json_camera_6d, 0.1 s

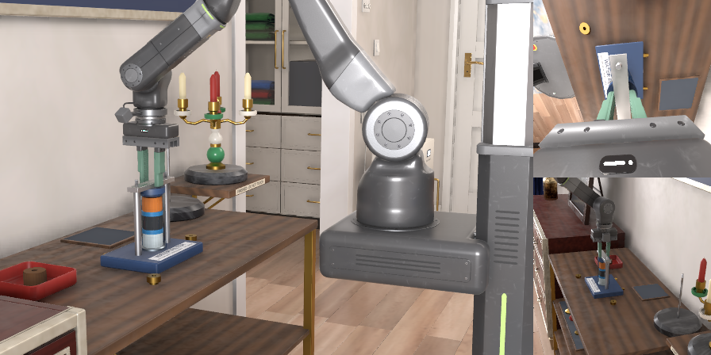R -243 5 1667, -1 98 17, -91 -8 41, 25. Base. Camera 476, 0 -98 -18
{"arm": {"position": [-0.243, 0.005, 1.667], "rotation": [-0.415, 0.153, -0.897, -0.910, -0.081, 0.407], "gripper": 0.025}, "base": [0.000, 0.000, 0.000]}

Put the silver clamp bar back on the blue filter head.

{"arm": {"position": [-0.243, 0.006, 1.667], "rotation": [-0.420, 0.161, -0.893, -0.908, -0.083, 0.412], "gripper": 0.001}, "base": [0.000, 0.000, 0.000]}
